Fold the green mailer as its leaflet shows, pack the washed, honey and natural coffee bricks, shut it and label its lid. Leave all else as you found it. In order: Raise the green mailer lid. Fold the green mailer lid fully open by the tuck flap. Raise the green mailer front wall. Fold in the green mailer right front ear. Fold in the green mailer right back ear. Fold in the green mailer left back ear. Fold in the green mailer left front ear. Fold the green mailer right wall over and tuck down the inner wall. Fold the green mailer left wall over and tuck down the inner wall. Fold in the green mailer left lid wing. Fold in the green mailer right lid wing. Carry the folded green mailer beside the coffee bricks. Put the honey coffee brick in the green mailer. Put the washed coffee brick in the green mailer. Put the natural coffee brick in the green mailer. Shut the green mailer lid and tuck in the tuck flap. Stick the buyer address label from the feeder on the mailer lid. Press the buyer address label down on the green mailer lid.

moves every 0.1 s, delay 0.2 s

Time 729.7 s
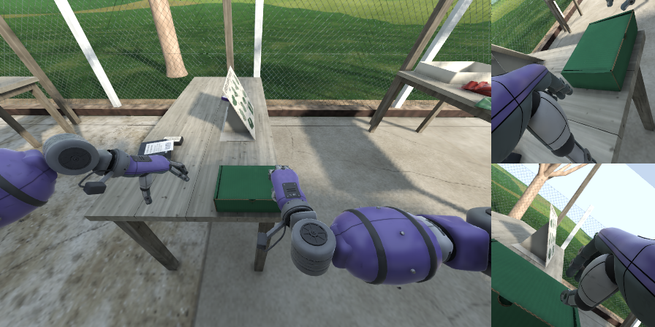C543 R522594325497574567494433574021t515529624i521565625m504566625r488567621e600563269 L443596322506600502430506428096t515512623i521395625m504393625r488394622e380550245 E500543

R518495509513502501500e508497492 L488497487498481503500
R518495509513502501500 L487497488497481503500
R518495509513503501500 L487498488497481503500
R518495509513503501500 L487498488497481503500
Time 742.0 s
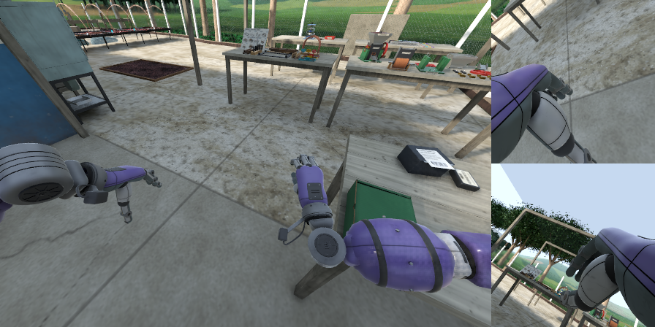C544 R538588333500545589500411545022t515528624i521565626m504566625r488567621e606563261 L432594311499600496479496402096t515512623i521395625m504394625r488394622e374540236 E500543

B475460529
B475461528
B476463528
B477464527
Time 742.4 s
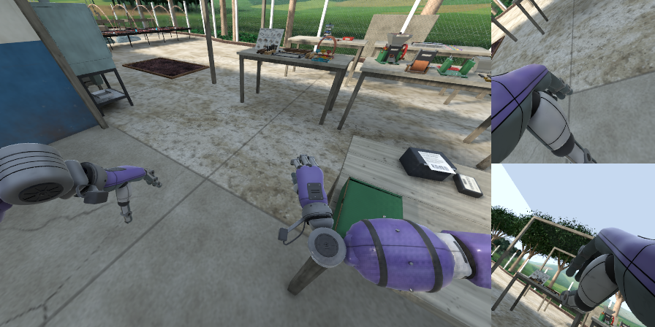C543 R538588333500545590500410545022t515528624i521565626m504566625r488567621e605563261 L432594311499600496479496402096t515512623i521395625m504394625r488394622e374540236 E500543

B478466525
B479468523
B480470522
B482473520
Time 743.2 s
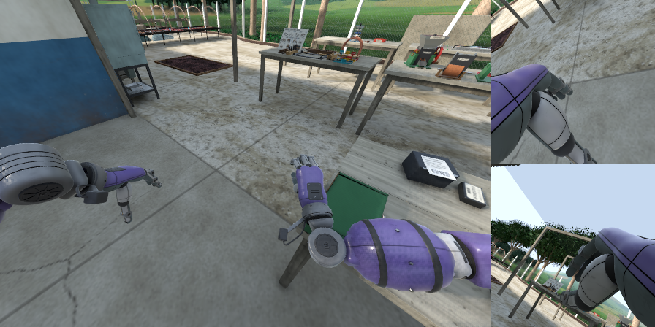C543 R538588333500545590500410545022t515528624i521565626m504566625r488567621e606563261 L432594311499600496479496402096t515512623i521395625m504394625r488394622e375540235 E500543

B492488509
B494492506
B497495503
hold
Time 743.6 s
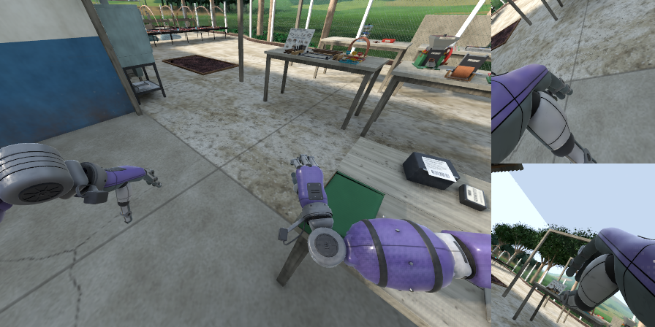C543 R538588333500544590500410544022t515528624i521565626m504566625r488567621e606563261 L432594311499600496479496402096t515512623i521395625m504394625r488394622e375540234 E500543

hold
hold
hold
hold
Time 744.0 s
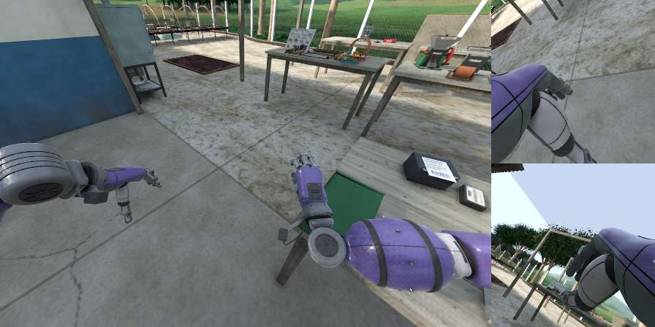C543 R538588333500545590500410545022t515528624i521565626m504566625r488567621e607563261 L432594311499600496479496402096t515512623i521395625m504394625r488394622e376540233 E500543

hold
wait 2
E493500
E471500
E438500
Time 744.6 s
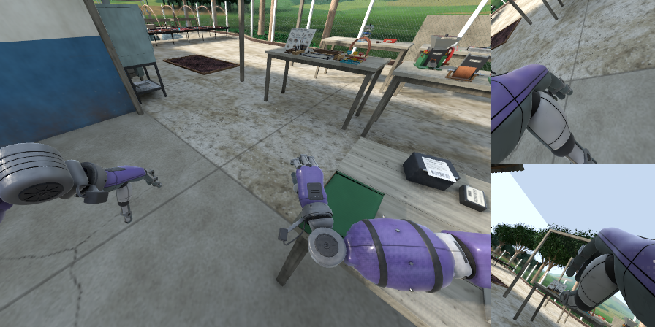C543 R538588333500545590500410545022t515528624i521565626m504566625r488567621e607563261 L432594311499600496479496402096t515512623i521395625m504394625r488394622e376540233 E500543

E403500
E376500
E360500
E359500
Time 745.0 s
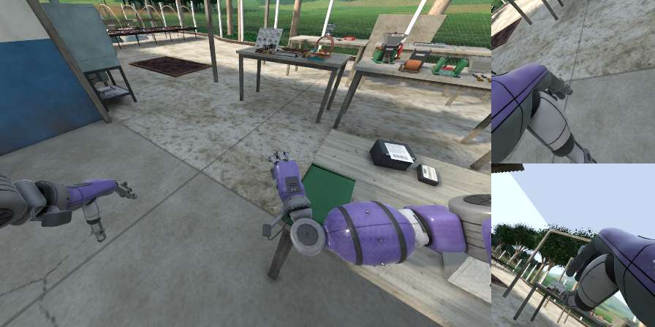C543 R515588338482545588491410544022t515528624i521565626m504566625r488567621e598563281 L416594295500600496499496400096t515512623i521395625m504394625r488394622e376540208 E488543

E374500
E402499
E439499
hold
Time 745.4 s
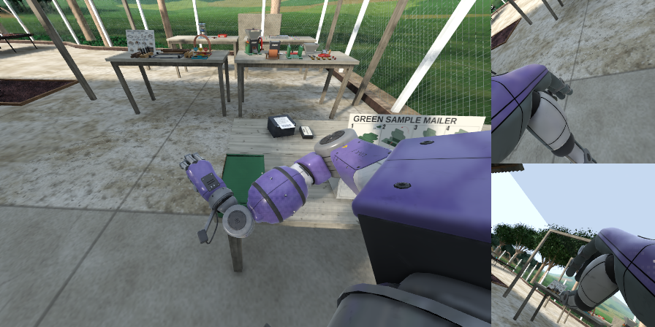C543 R451588328437545563469410531022t515528624i521565626m504566625r488567621e551563326 L391594238502600497554496416096t515512623i521395625m504394625r488394622e406540143 E455543

hold
hold
hold
hold
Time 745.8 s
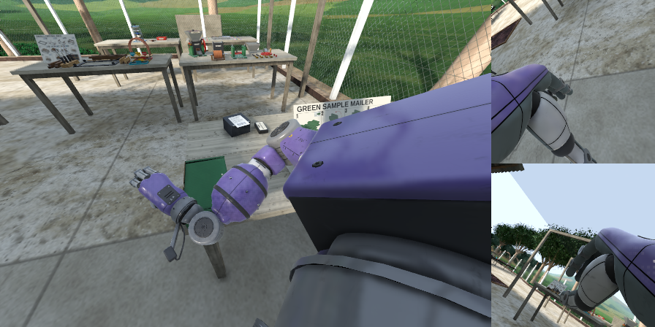C543 R431588316425545549463410524022t515528624i521565626m504566625r488567621e529563334 L391594215503600497570496429096t515512623i521395625m504394625r488394622e425540125 E443543

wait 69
R512501518500504500500
R524501537500509500500
R530501546500511500500e529485505
R530501545499511500500e526484504
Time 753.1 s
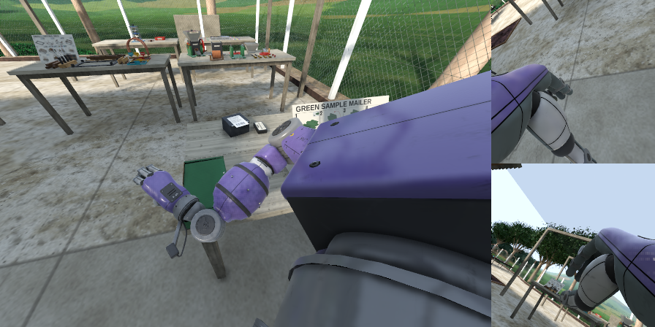C543 R434589321427545551463410526022t515528624i521565626m504566625r488567621e531563334 L391594214503600497570496429096t515512623i521395625m504394625r488394622e426540125 E443543

R529501545499511500500e525484503
R528502544500511499500
R528502544500511499500
R529502544500511500500
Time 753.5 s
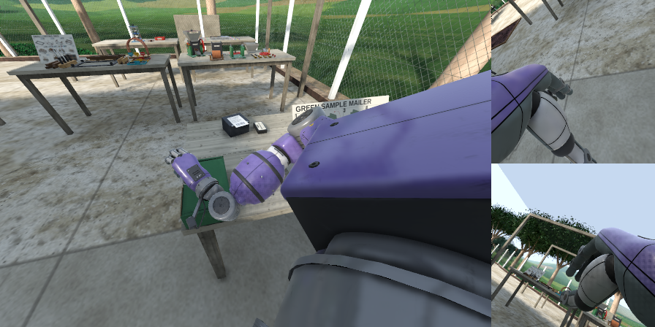C543 R447589340436545562468411532022t515528624i521565626m504566625r488567621e543556336 L391594214503600497570496429096t515512623i521395625m504394625r488394622e426540125 E443543

R529501544500511500500
R528501545500511500500
R528501546500512500500
R528501544499511500500e510487500
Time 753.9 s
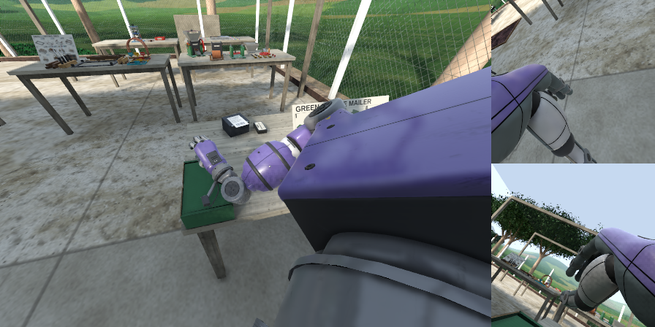C543 R459590360447545571473411537022t515528624i521565626m504566625r488567621e552551336 L391594214503600497570496429096t515512623i521395625m504394625r488394622e426540125 E443543

R528501544499511499500
R528500544500511499500
R529501544500511500500
R530501546500511500500
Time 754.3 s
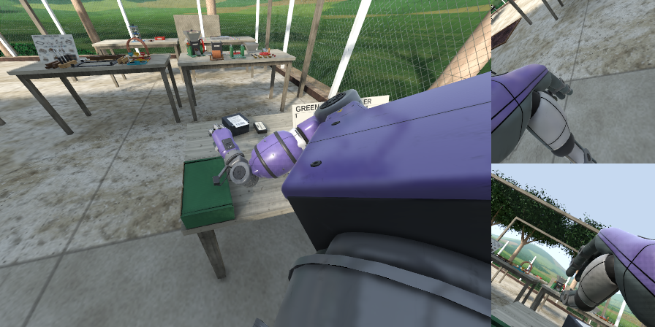C543 R472590379459546579479411541022t515528624i521565626m504566625r488567621e557546335 L391594214503600497570496429096t515512623i521395625m504394625r488394622e426540125 E443543

R528501545500511500500
R528502545500511499500
R528503545500511499500
R527505542499511500500
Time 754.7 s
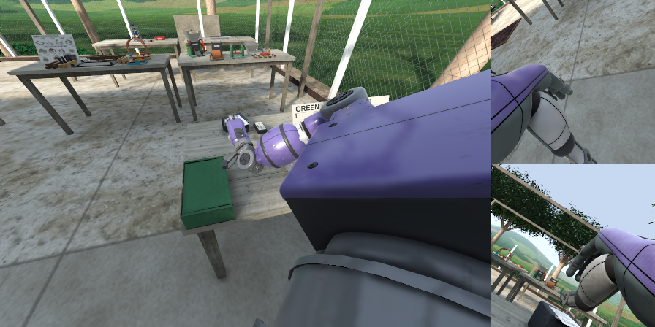C543 R485590398472546584486411544022t515528624i521565626m504566625r488567621e560545335 L391594214503600497570496429096t515512623i521395625m504394625r488394622e426540125 E443543

R521514533499509500500
R515524524500506500500e484512503
R507531512500503500500
R502530504
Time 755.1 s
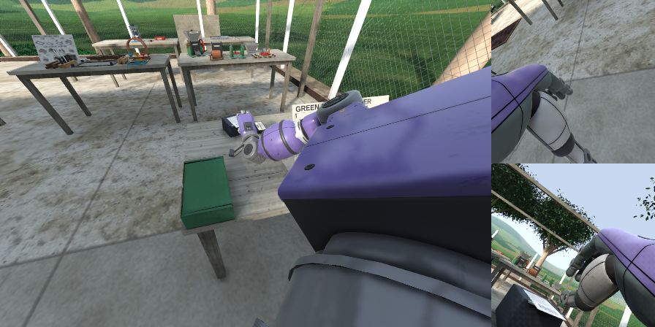C543 R496595415484547587492412546022t515528624i521565626m504566625r488567621e558546335 L391594214503600497570496429096t515512623i521395625m504394625r488394622e426540125 E443543

R500520499
hold
hold
R500500500
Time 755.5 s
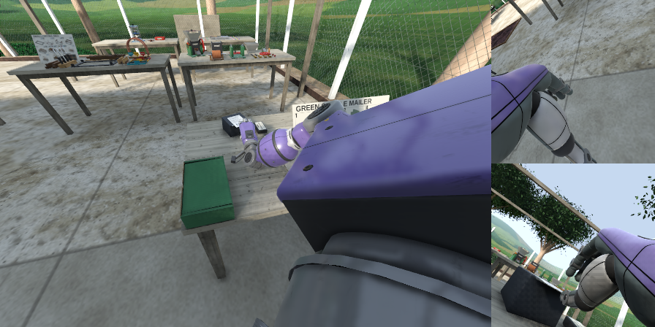C543 R497605417485547587493412546022t515528624i521565626m504566625r488567621e551552335 L391594214503600497570496429096t515512623i521395625m504394625r488394622e426540125 E443543

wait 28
R498504510
R497508520
R496509524
R496508522
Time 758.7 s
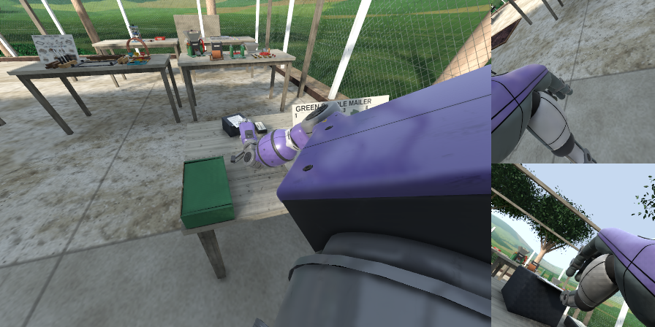C543 R496606419485547587492412546022t515528624i521565626m504566625r488567621e550553336 L391594214503600497570496429096t515512623i521395625m504394625r488394622e426540125 E443543

R497505519
R497502517
R497501515
R497501515
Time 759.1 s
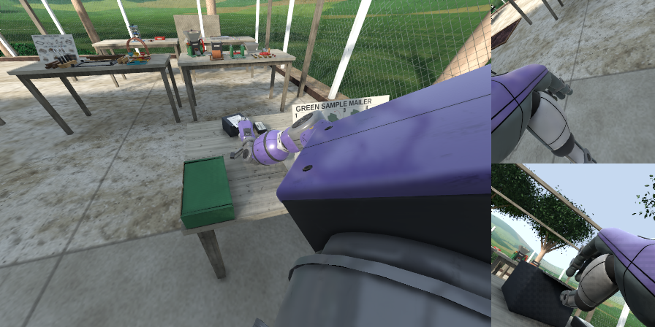C543 R495609429485547587492412546022t515528624i521565626m504566625r488567621e543558335 L391594214503600497570496429096t515512623i521395625m504394625r488394622e426540125 E443543

R498500514
R498500513
R499500508
R499500503
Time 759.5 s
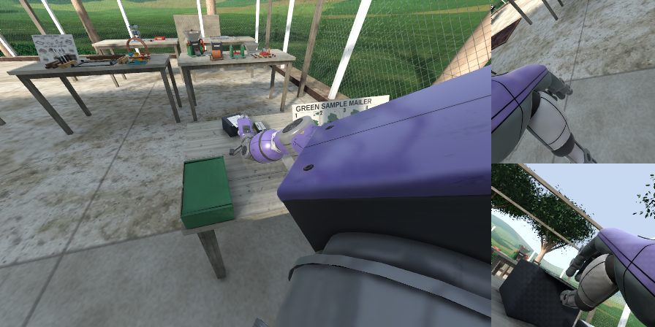C543 R494609435485547587492412546022t515528624i521565626m504566625r488567621e537562335 L391594214503600497570496429096t515512623i521395625m504394625r488394622e426540125 E443543

hold
hold
hold
Rt500501500i500499500
Rt500505500i500494500m500495500r500496500
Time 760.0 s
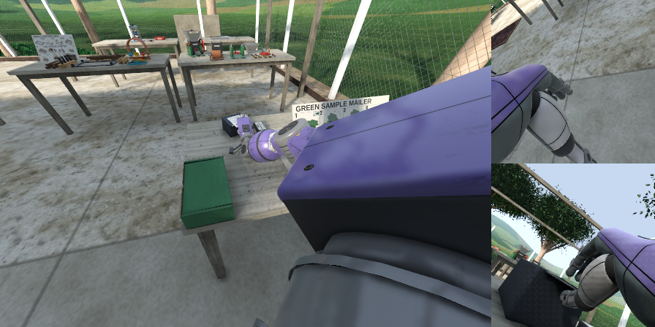C543 R494609436485547587493412546022t515528624i521565626m504566625r488567621e534563334 L391594214503600497570496429096t515512623i521395625m504394625r488394622e426540125 E443543

hold
Rt500505500i500494500m500495500r500496500
Rt500504500i500494500m500495500r500496500
Rt500504500i500494500m500495500r500496500
Rt500504500i500494500m500495500r500496500
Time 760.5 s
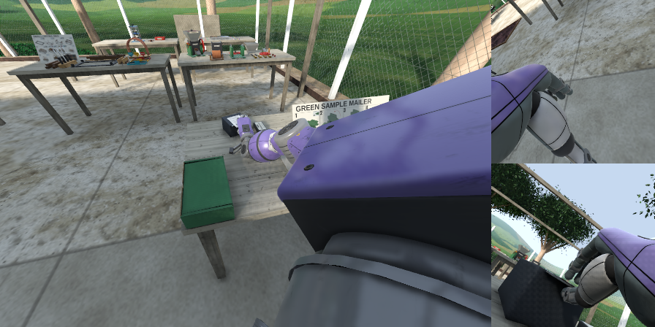C543 R494609436485547587492412546012t515533624i521559626m504561625r488563621e534563334 L391594214503600497570496429096t515512623i521395625m504394625r488394622e426540125 E443543

Rt500504500i500494500m500495500r500496500
Rt500505500i500499499m500495500r500496500
Rt500505500m500495500r500496500
Rt500506498i499493498m500499499r500492500
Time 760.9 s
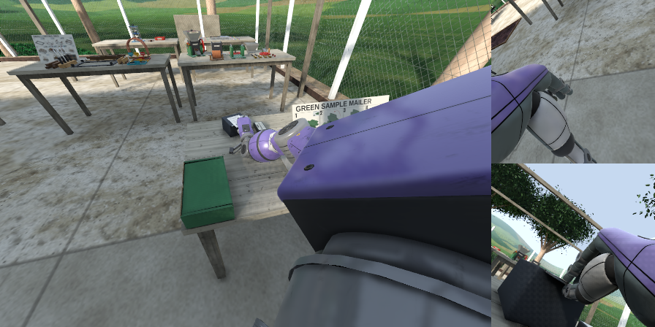C543 R494609436485547587493412546002t515537625i521554627m504555625r488558621e534563334 L391594214503600497570496429096t515512623i521395625m504394625r488394622e426540125 E443543

Rt501513494i499488496m500497497r500492500
Rt502520491i498483494m501495496
R500501500t502520491m501494497r500497499
Rr501496498
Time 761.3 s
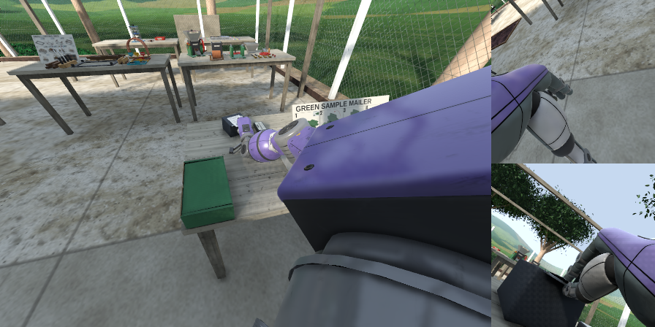C543 R494608436485547587493412546000t515539624i521553626m504554625r487551622e534563334 L391594214503600497570496429096t515512623i521395625m504394625r488394622e426540125 E443543

Rr501495498
Rm500496498r501496498
hold
hold
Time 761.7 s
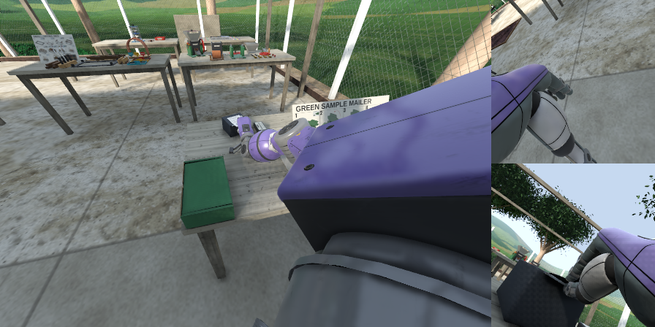C543 R494608436485546587492411546000t515540624i519552626m505553624r488551622e534563334 L391594214503600497570496429096t515512623i521395625m504394625r488394622e426540125 E443543

hold
R501498498
R502493497
R503490496
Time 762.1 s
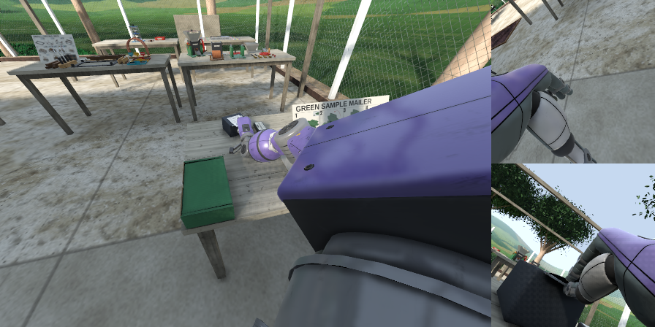C543 R494608436485546587492411546000t515540624i519552626m505553624r488551622e534563334 L391594214503600497570496429096t515512623i521395625m504394625r488394622e426540125 E443543

R503489495
R503490495
R503490493t503516494i501485494m500498500
R506489490
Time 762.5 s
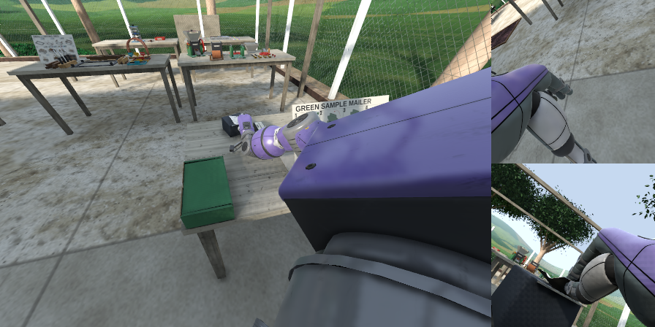C543 R494604435485547587492412546000t514542623i519551626m505551623r488548621e539559336 L391594214503600497570496429096t515512623i521395625m504394625r488394622e426540125 E443543

R508488487t502509497i501490496m500500501r500501500e518483502
R511486483t501509497
R511484480i499492496m500500499
R512483478t502511496m500499499
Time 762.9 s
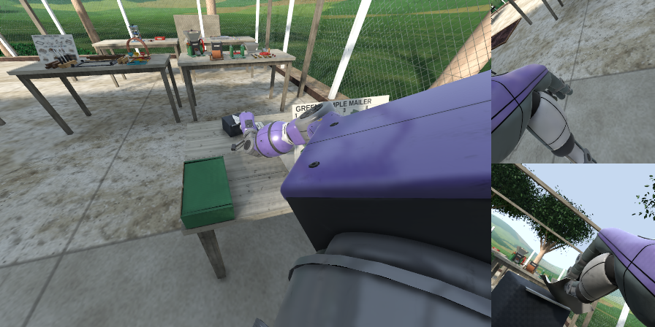C543 R497599430485547587493412546000t515542623i521550626m505552625r488548620e547553336 L391594214503600497570496429096t515512623i521395625m504394625r488394622e426540125 E443543

R513480478t502513495i499490496m500498499
R511472482t503514494i499488495m500497498
R507463485t503515494
R500462481500498500500i498487495m500496498
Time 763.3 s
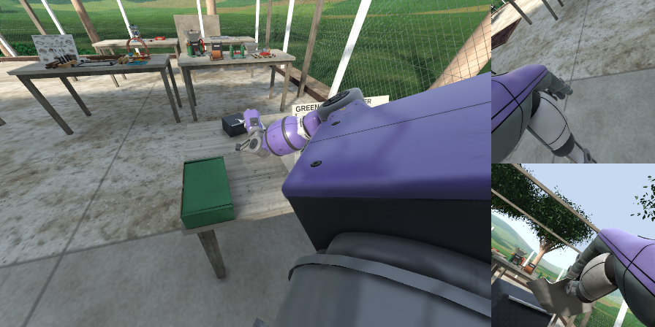C543 R502591420485547587492412547000t514543623i521551625m504552624r488549621e558545335 L391594214503600497570496429096t515512623i521395625m504394625r488394622e426540125 E443543

R493467473500496500500i498488495
R482478465501493500500
R473491460501490500500t504515494i499487495m500497499
R468498457501489500500
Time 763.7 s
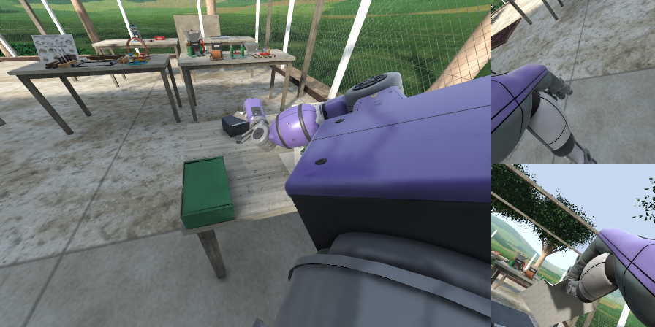C543 R501576411482547586491412546000t514543623i521550626m504552624r488549620e569536331 L391594214503600497570496429096t515512623i521395625m504394625r488394622e426540125 E443543

R468499457501489500500
R467500456500489501500i497491496m500496498
R467500455500489501500
R467499456500489500500
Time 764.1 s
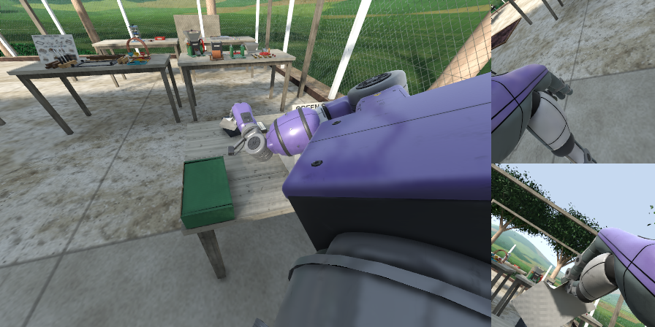C543 R488575392469546583484411543000t514543623i523548625m504552624r488549620e570535331 L391594214503600497570496429096t515512623i521395625m504394625r488394622e426540125 E443543

R467499456500489500500t506515494
R468499457501489501500
R468500457501489501500
R467500456500489500500e481510507
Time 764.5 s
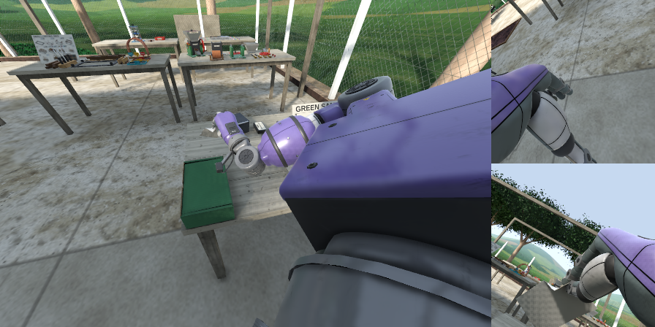C543 R473575373456546577478411540000t513543623i522548625m504552624r488549620e566538332 L391594214503600497570496429096t515512623i521395625m504394625r488394622e426540125 E443543

R468499457500489500500t507515494i498491496
R466498456501489500500
R468500457500489500500
R468499457500489501500t508516493
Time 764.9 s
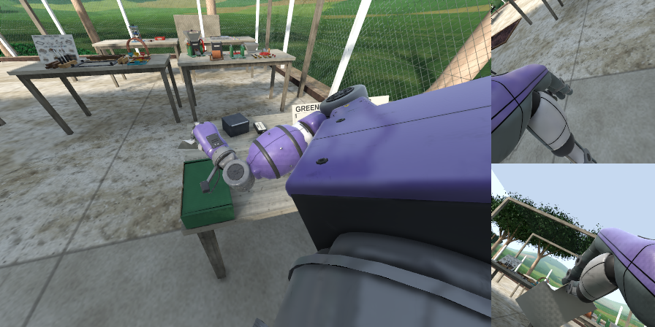C543 R459574354444545570472411535000t513543623i522548625m504552624r488549620e559543335 L391594214503600497570496429096t515512623i521395625m504394625r488394622e426540125 E443543

R468499457500489501500e471514504
R467499456500489500500e467514503
R466498456501489500500e466515501
R468499458501489500500e467515499
